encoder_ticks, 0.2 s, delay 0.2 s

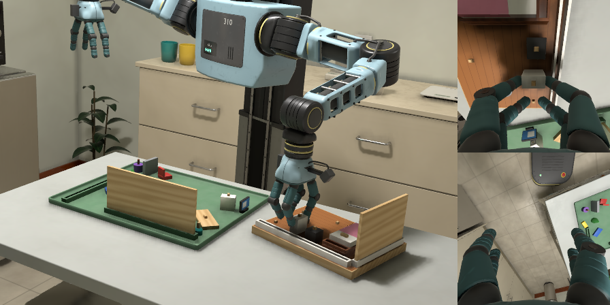R joints 119 51 -99 107 -69 98 146, 432 -196 294, 0 0 -100, 0 100 0, 112, tips 19 -66 131, 19 66 131, -19 66 131, -19 -66 131. L joints 106 100 -120 95 -94 76 2, 344 558 55, -1 0 -100, 100 9 -1, 29, tips 18 22 131, 19 -23 131, -19 -13 129, -19 15 129. Torso joints 706. Base. Camera 1240 1401 577, -61 -73 -31, -78 63 6
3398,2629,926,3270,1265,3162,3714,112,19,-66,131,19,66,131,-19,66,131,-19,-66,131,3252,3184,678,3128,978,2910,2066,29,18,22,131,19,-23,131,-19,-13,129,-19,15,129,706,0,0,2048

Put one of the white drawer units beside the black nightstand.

3398,2628,926,3268,1266,3162,3714,112,19,-66,131,19,66,131,-19,66,131,-19,-66,131,3243,3175,667,3119,983,2890,2065,14,18,17,130,19,-15,129,-19,-15,130,-19,17,130,706,0,0,2048
